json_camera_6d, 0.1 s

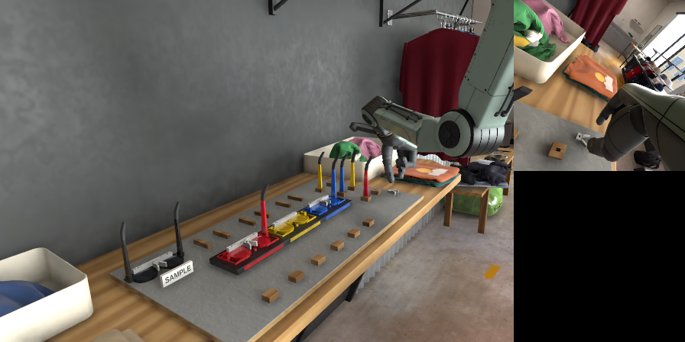R 458 15 1247, 9 96 27, 81 -23 54, 16, tips 20 32 149, 20 82 150, 8 52 90, -13 48 80. Base. Camera 436, -5 -96 -26
{"arm": {"position": [0.458, 0.015, 1.247], "rotation": [-0.579, -0.173, 0.796, 0.810, -0.229, 0.540], "gripper": 0.016, "thumb": [0.020, 0.032, 0.149], "index": [0.020, 0.082, 0.150], "middle": [0.008, 0.052, 0.090], "ring": [-0.013, 0.048, 0.080]}, "base": [0.000, 0.000, 0.000]}

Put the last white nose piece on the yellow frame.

{"arm": {"position": [0.457, 0.032, 1.251], "rotation": [-0.584, -0.178, 0.792, 0.807, -0.232, 0.543], "gripper": 0.011, "thumb": [0.020, 0.036, 0.149], "index": [0.020, 0.078, 0.150], "middle": [0.007, 0.053, 0.090], "ring": [-0.013, 0.048, 0.080]}, "base": [0.000, 0.000, 0.000]}
